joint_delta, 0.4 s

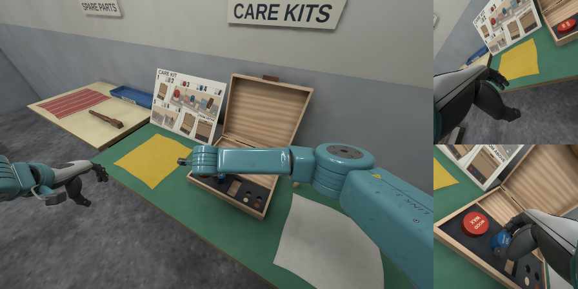R joints 81 7 -93 89 39 -100 113, 518 -14 851, 0 0 -100, 86 -50 0, 33, tips 16 23 124, 23 71 125, 7 71 126. L joints 76 92 -78 137 52 -58 57, 409 350 934, 0 0 -100, -100 0 0, 61, tips 15 -9 124, 24 -85 125, 6 -85 125. Torso joints 274. Base. Head 0 43. Camera 164 0 1335, 74 0 -68, 0 -100 0

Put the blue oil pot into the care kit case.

R500500500500500500500502t500498500i500502500m500502500 L500500500500500500500501t500500500i500500500m501500500 E500500
